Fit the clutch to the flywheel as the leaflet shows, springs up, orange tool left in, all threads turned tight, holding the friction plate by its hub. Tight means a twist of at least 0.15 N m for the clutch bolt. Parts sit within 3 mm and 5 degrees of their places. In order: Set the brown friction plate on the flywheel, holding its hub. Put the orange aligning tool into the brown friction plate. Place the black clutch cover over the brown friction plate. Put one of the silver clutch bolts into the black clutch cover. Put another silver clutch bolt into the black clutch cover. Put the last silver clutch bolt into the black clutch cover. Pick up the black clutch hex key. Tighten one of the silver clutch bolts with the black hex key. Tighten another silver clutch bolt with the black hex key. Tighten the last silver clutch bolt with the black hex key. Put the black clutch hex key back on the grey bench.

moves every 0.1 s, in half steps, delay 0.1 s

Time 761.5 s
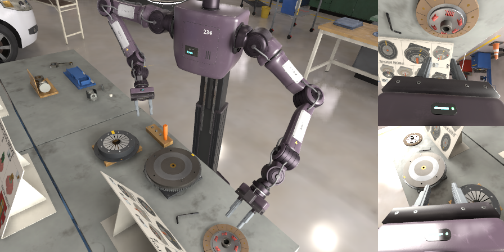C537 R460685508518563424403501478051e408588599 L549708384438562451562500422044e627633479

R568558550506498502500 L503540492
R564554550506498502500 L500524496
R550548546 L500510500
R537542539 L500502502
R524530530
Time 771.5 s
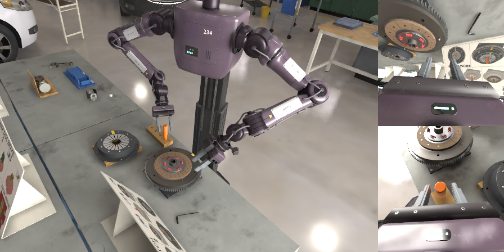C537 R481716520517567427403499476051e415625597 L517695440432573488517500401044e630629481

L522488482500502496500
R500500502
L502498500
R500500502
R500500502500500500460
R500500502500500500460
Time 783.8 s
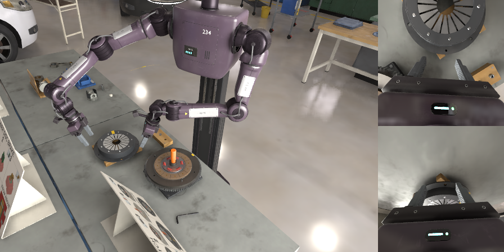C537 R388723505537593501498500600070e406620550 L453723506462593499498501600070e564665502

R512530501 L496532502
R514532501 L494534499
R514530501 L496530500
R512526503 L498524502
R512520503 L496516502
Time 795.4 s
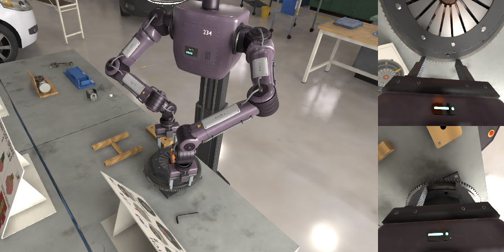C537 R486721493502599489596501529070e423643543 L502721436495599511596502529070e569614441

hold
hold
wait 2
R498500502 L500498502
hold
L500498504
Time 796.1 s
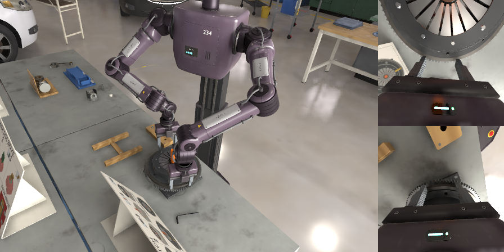C537 R485721494502599489596501529070e423643544 L503721435495599511596502529070e569614441

R500498500
hold
hold
R499492506e495490492 L502488498
R499482510500500500460e489482487 L505478492500500500464
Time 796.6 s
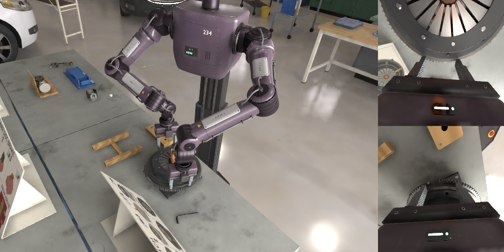C537 R485721494502599489596501529070e423643544 L502721436495599511596502529070e568614441

R497466516500500500460e483474485 L507464487498498500500
R494458526500496500460e479466484 L512454479496494500500
R489464535502486502460e475464490 L520456472492480501500
R488476547504474504500e472462496 L531464466486464501500e543478496
R485494561504458504500e470456501 L543476462480446504500e556486501
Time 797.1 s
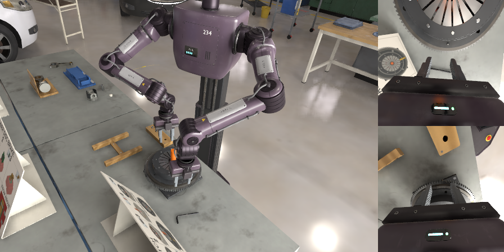C537 R483713499502599490594502533038e418635541 L505712430494600507593504536037e574609440

R480510571505446506500e471466516 L550484458475432508500
R478516576507440507500e475480532 L556488459473428512500
R479518579508438505500e475482540 L554488456472428518500
R479520577508440503500e478486548 L554488456474428522500
R480520571506442502500e482490553 L554486456474430526500
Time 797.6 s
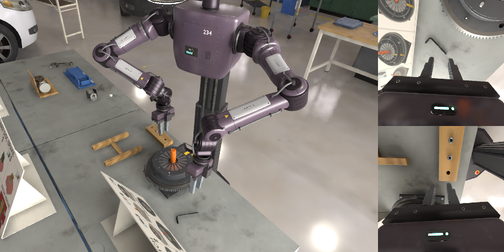C537 R479714516500600495570503571026e410627547 L517707419489598481560522577034e593607442

R483528555504456502500 L554486456475432532500
R489534535504472500500 L554486458477434536500
R495530518502486500500 L556486457477436540500
R499522506 L554486456476438544500
R500512502 L552484460478444546500
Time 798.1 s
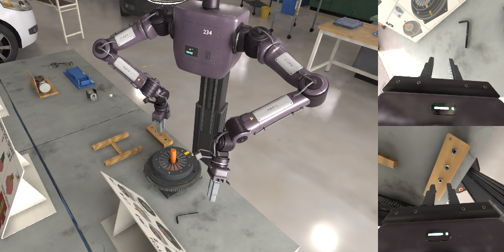C537 R475723531500600500535500594026e408626557 L533703405484584448483550585034e613608451

L549484464478450544500
R500500502 L536488473483464535500
L521492484490480523500
L509494493495492512500
hold
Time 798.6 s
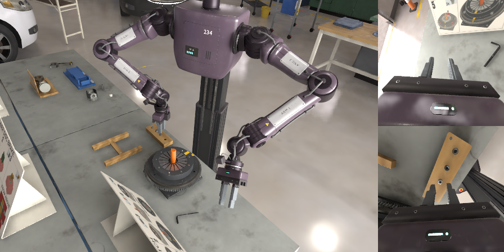C537 R475724531500600500535500594026e408627557 L544700396482568429435546560034e623608458

L500498504498500500500
hold
hold
L498498502
hold
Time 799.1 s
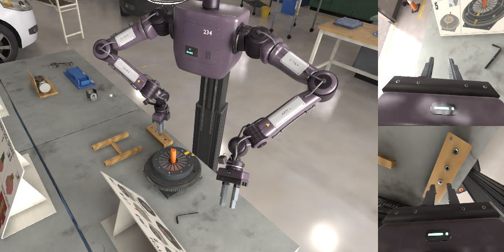C537 R475724531500600500536500593026e408627557 L545700396482567428434546559034e623609459

R500502502
R500508500
R500514500
R500520502
R500522502
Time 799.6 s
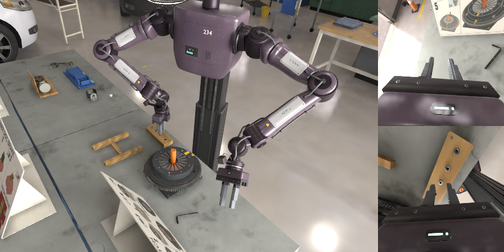C537 R475726531500600500536500593026e408627557 L545700396482567428434546559034e623609458

R500520502
R500514502
R500510502
R500506502
hold
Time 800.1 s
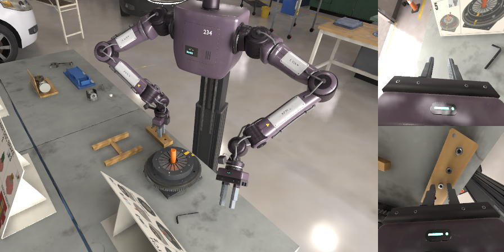C537 R475731530500600500536500593026e409629557 L545700396482567428434546559034e623609458

hold
R500498502500500500474
hold
R500500502
hold
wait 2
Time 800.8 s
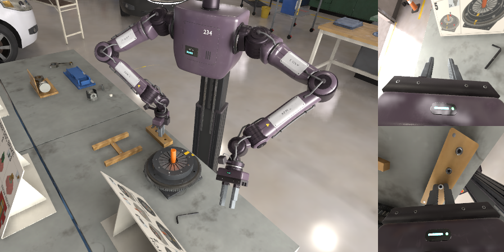C537 R475731531500600500536500593013e409629557 L545700396482567428434546559034e623609458

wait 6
R498490502
R500478502
R504460494
R512444481
R523432464
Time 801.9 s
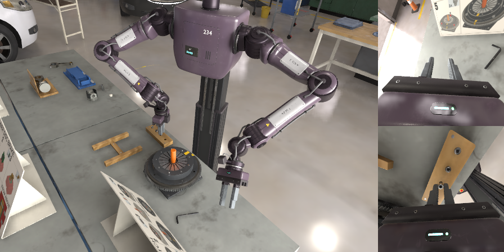C537 R475726530500600500536500593012e409628557 L544700396482567428434546559034e623609458

R532428451e520494409
R539434441e525472376
R541442437e535454370 Le497496492
R544456433e542444377
R548472428e552440388
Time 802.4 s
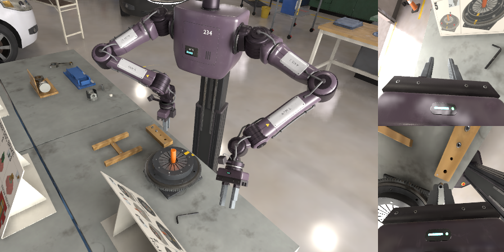C537 R484708515500600500536500593012e414623532 L545700396482567428434546559034e623608458

R553484422e563438399
R555492418e570440412
R555496416e572452428
R555496416e567474447
R553496416
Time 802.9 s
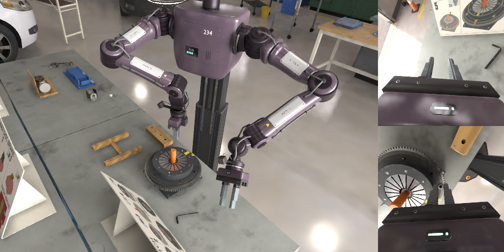C537 R498704493499600501536500593012e432607505 L545700396482567428434546559034e623608458

R553496418
R555496418
R555494418
R553496420
R548500426
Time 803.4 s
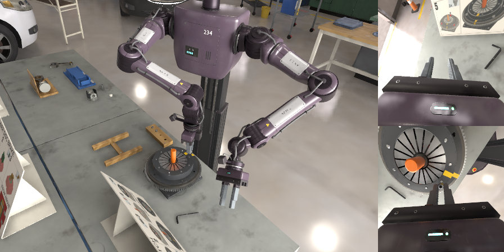C537 R513704468500600501536499593012e451607495 L545700396482567428434546559034e623608458

R535508447
R517520469
R501530490
R492534501
R489536507
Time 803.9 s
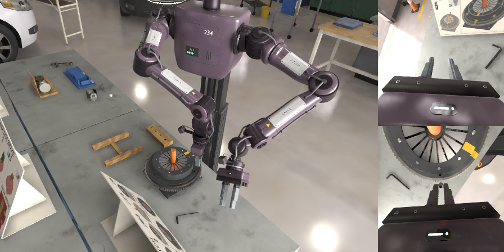C537 R521708455500600501535500593012e464609492 L545700396482567428434546559034e623608458

R489532507
R494524505
R496514504 L502498502
R498506504
hold
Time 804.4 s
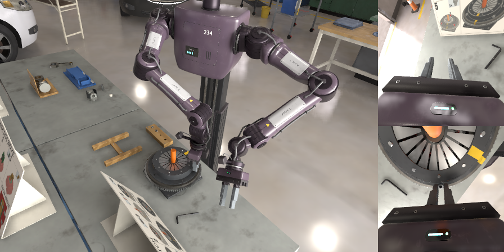C537 R519716456500600500536500593012e465613493 L545700396482567428434546559034e623608458

hold
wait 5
R498498502
R498500502
R498502502
R498504504
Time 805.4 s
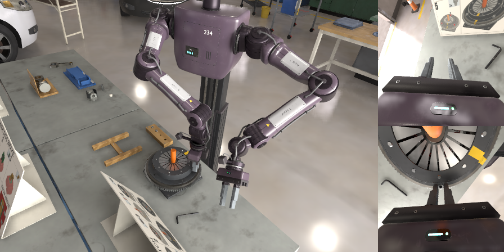C537 R519716455500600500536500593012e465613493 L545700396482567428434546559034e623608458

R498504504
R498506502
R500506502
R500504504
R498502504
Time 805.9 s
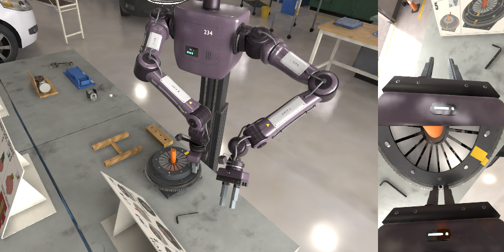C537 R519718455500600500535500593012e465614494 L545700396482567428434546559034e623608458

R500502504
hold
hold
R500498502
hold
hold
hold
R500498502500500500514
R500500504
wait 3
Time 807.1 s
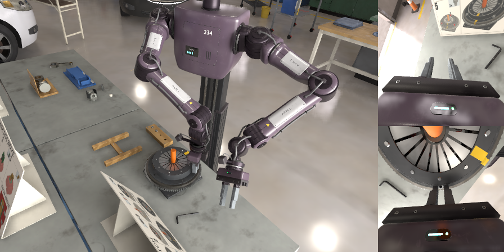C537 R519718455500600500536500593020e465615494 L545700396482567428434546559034e623608458

R498500502
R498496502
R500486504
R500474504
R500460502
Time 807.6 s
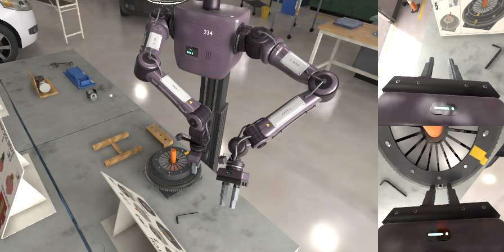C537 R519717455500600500535500594026e465614494 L545700396482567428434546559034e623608458

R502448504
R497444510500496500500
R486452525500490500500
R468474551500482500500
R452492574500476500500
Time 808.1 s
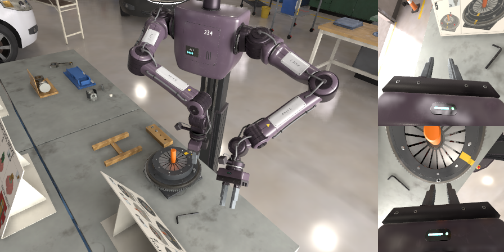C537 R517704459500600500530500595026e459608493 L545700396482567428434546559034e623608458

R443500585500472500500e428490520
R440504589500470500500e428484524
R442504589500470500500
R444504590502468500500
R442504589502468500500
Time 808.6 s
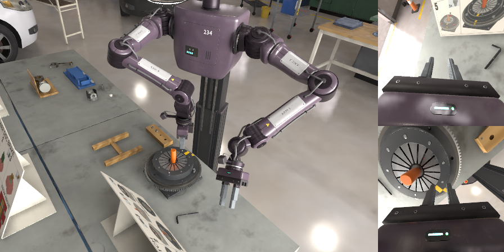C537 R502705483500600499503501600026e439604500 L545700396482567428434546559034e623608458

R442504587500470500500
R442504587500470500500
R442504589500470500500e446486544
R442506589500470500500e448486548
R443510585502470500500
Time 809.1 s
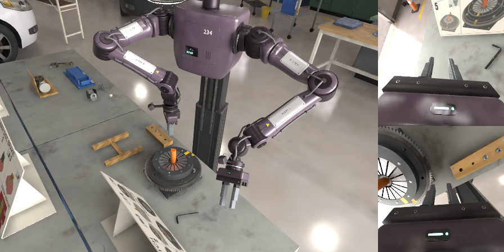C537 R488706505500600499476501597026e422602511 L545700396482567428434546559034e623608458

R445518584502470500500e441516575
R447528582500470500500e435540607
R449540582500470500500e437548631
R451548576500470500500e453538634
R456550567500474500500e469526626
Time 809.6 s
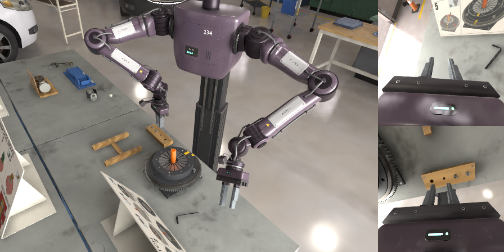C537 R473712528500600500449500586026e406608537 L545700396482567428434546559034e623608458

R468546549498480500500e486518599
R484538523e499518558
R498526506500496500500e504520524
R500512500e503510506
Re502502502
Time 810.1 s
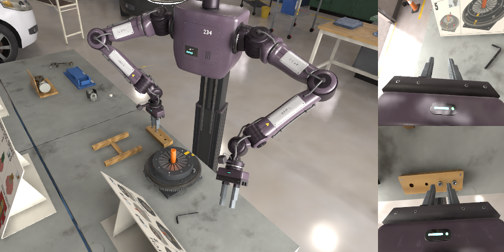C537 R466724539500600500437500577026e403614559 L545700396482567428434546559034e623608458

hold
R502500504
R502502502
R500506502
R500512500e503512506
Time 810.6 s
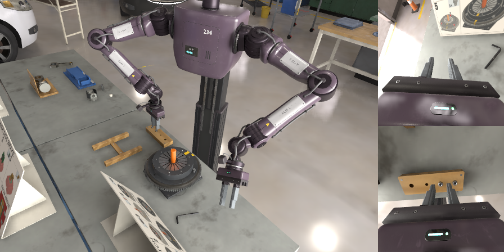C537 R467725538500600500437500577026e403615560 L545700396482567428434546559034e623608458

R500520500e505518508
R500524502e506516504
R500520502
R500516502
R500510502
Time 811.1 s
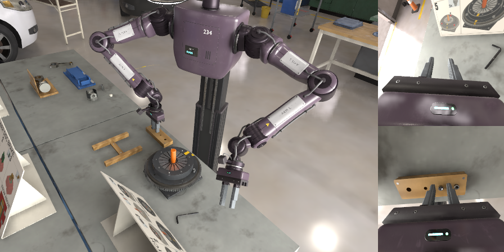C537 R466730538500600500437500577026e404618561 L545700396482567428434546559034e623608458

R500506502
hold
hold
R502500502500500500474
hold
hold
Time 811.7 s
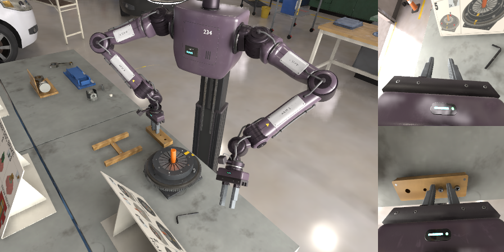C537 R466731538500600500437500577026e404619560 L545700396482567428434546559034e623608458

hold
hold
hold
hold
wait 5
R500490502
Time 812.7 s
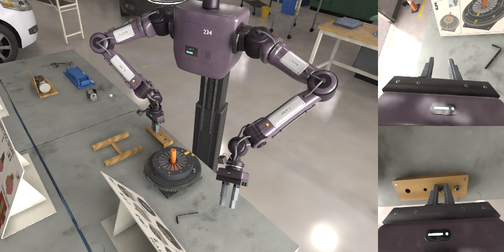C537 R467731538500600500437500577012e404619560 L545700396482567428434546559034e623608458

R500476500
R501458490
R502444476
R506432458
R507426440
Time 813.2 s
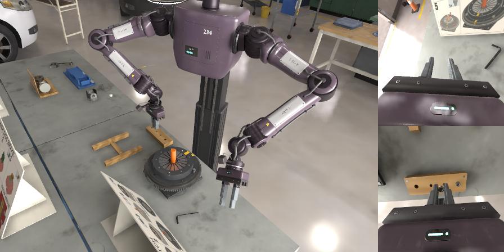C537 R467721534501600500437500577012e403616561 L545700396482567428434546559034e623608458

R506434430e506482430
R506444424
R507458414
R506474410
R506486404
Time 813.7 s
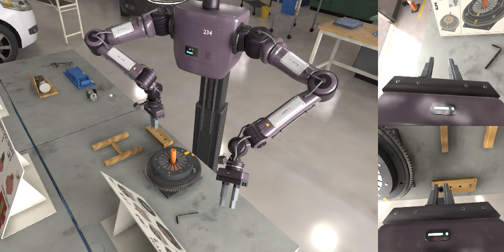C537 R468706512500600500437500577012e405612544 L545700396482567428434546559034e623608458

R506494400
R507496398498500500500e532480428
R507496398e536470427
R507494398e540482435
R506496400e543496443
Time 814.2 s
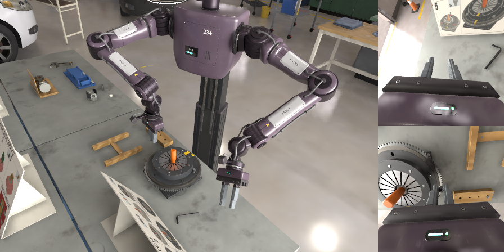C537 R469704483500600500437500577012e413608525 L545700396482567428434546559034e623608458

R504496402e547496446
R504496400
R504496402
R506498408
R506508432
